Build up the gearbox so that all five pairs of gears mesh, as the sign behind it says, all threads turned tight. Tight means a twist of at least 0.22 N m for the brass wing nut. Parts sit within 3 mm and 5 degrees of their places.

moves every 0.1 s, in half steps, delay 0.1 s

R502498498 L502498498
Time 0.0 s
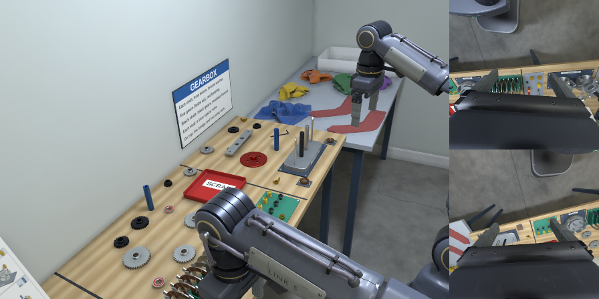C531 R593629483500600500434500425110e639602428 L495650343500600500434500425110e555602294

B501498500
B504493501
L502500500 B507486503
B511478505
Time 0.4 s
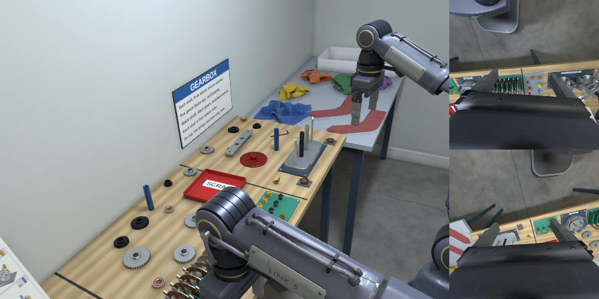C531 R594629484500600500434500425110e639602429 L495650344500600500434500424110e556602295

B515470507
B519464508
B522457509
B524453510
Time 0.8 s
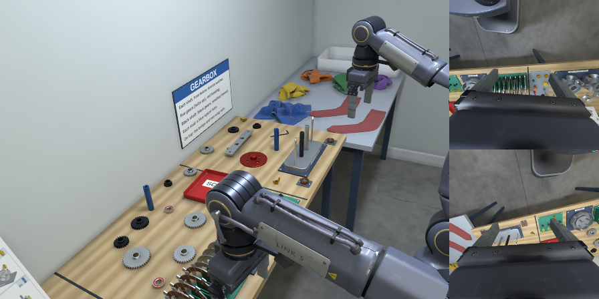C531 R594629501500600500436500423110e642602447 L500650358500600500436500423110e561602311

B527448511
R502500500 B530443512
B531439513
B533436514
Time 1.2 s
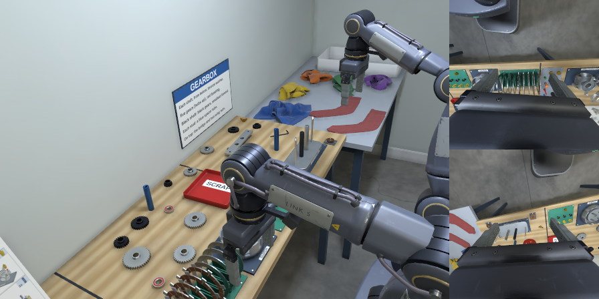C531 R595629522500600500438500421110e644602466 L505650376500600500438500421110e567602328

B534434514
B535433514
B535433515
B535434515
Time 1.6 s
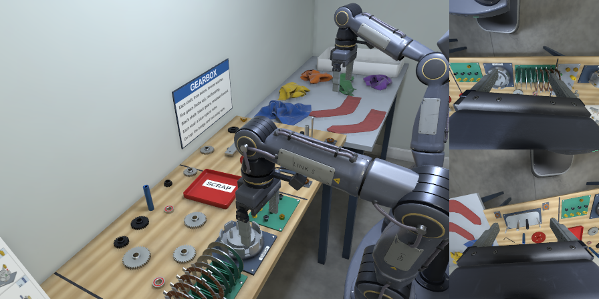C531 R596629551500600500442500419110e646602496 L511650402500600500442500419110e575602356

B534434514
B532438513
B531439513
B529445512
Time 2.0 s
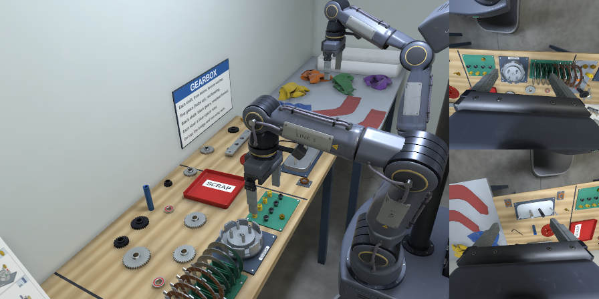C531 R594629583500600500445500416110e647602534 L516650430500600500445500416110e583602390

B527447511
B524454510
B521459509
B518466507
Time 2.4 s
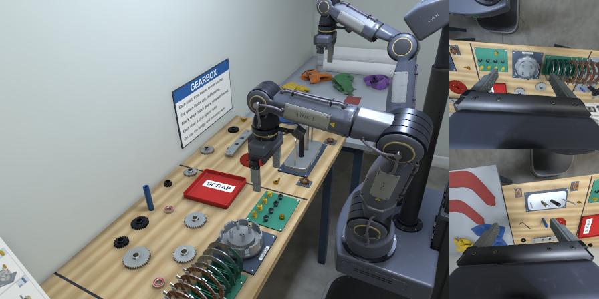C531 R593629604500600500448500415110e647602557 L519650449500600500448500415110e587602411

B514473506
B510479504
B506487503
hold
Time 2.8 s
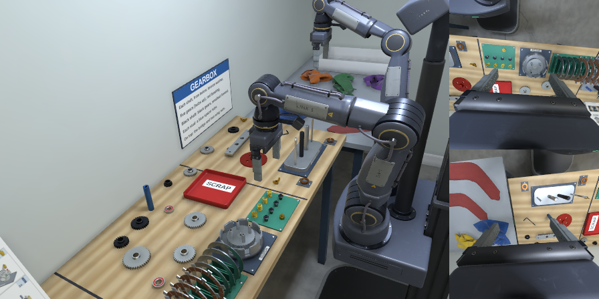C531 R592629613500600500449500414110e647602566 L520650457500600500449500414110e588602419

hold
hold
hold
hold
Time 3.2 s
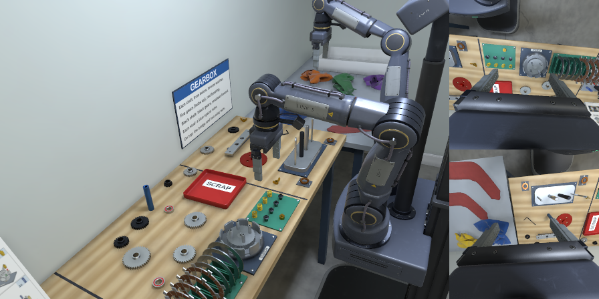C531 R592629613500600500449500414110e647602567 L520650457500600500449500414110e589602421

hold
hold
B501499500
B505492500
B512479500
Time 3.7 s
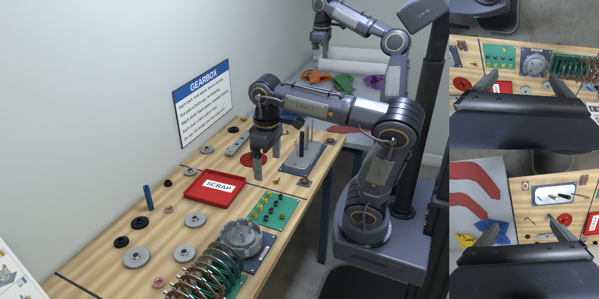C531 R591629613500600500449500414110e646602568 L520650457500600500449500414110e588602422

B520465500
B524458500
B524460500
B517471500
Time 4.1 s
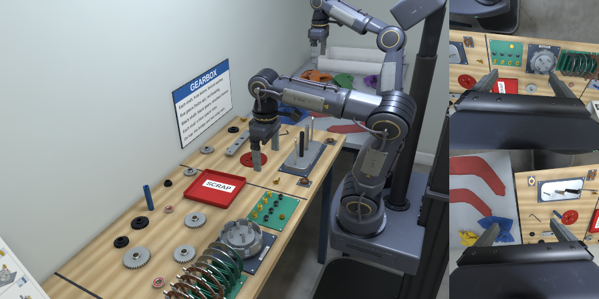C531 R592629630500600500449500414110e647602586 L521650474500600500449500414110e589602439

B509485500
hold
hold
hold
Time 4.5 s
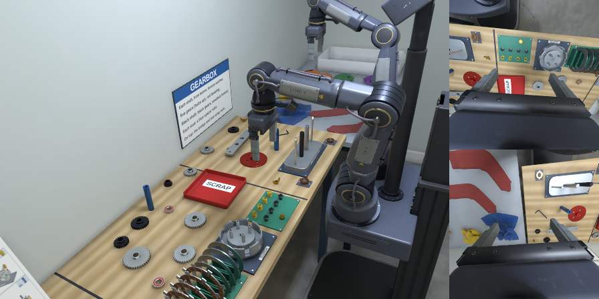C531 R592629636500600500449500414110e647602590 L520650480500600500449500414110e589602443

hold
hold
hold
hold
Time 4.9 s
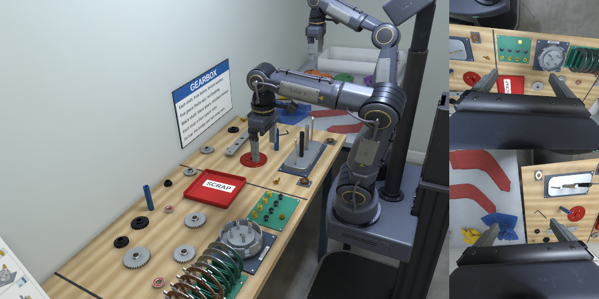C531 R592629636500600500449500414110e647602590 L520650480500600500449500414110e589602444

R507522486498502496460 L517514515498516496460
R512546475495504492460 L534530533495532492460
R517572463491508485460 L548544550489550489460
R519588455487510481500 L556550556485562487460
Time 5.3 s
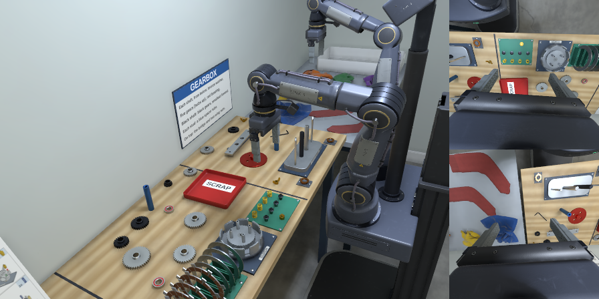C531 R593635633504600498447500415110e650601589 L524654485504600497437500422096e587602444

R520598451486512479500 L556550558483570487461
R520598449484514479460 L554548556483570487500
R520598449482514477468 L550546554481570491500
R522596452482514477500 L548546552481568493500
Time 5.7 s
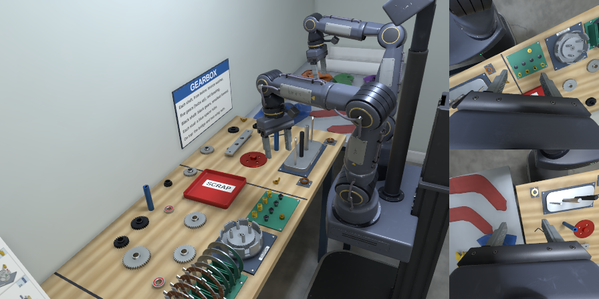C531 R596653624517598488441500419070e651601588 L534663495508598484411499455065e581601446

R522596452480514476500 L546544552480568496500
R520594451480514478500 L546544552480568498500
R520596451480514478500 L546546554480570500500
R520596453481514481500 L546550554480570502500
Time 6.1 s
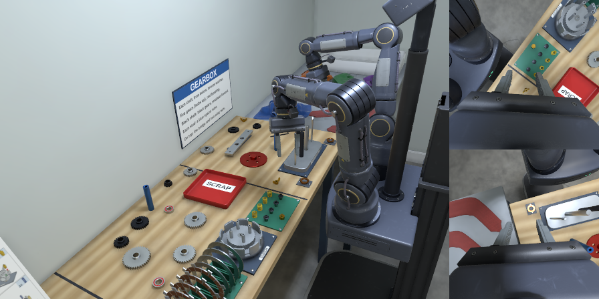C531 R600673615531591473433500425050e647602590 L543672506499594467400499502050e571601453

R518596453481514483500 L546556554479568506500
R517594455481512483500 L546562554481568509500
R517590459483510485500 L544570551483568511500
R515584463485508489500 L542580549485564511500
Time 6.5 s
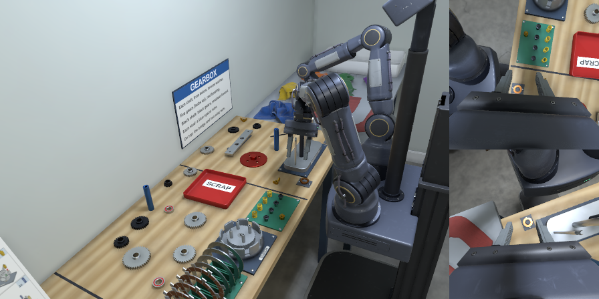C531 R604693605539581457427500432050e638604596 L552684517476588459413500550050e561602469

R510566475490506493500 L535588539491544509500
R505548486 L526588528496524506500
R503524492 L515574513500510502500
R502508496 L508554505
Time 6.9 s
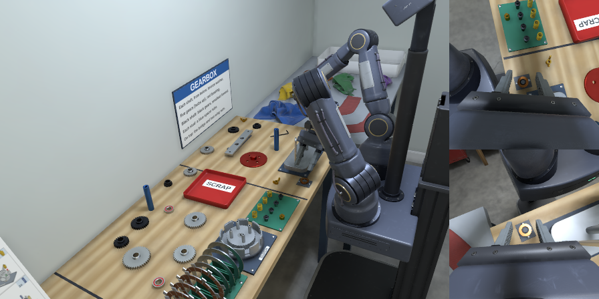C531 R606708600542575450424500435050e629608602 L560703527457582463435500576050e555607496

L504528498
L502510498
hold
hold
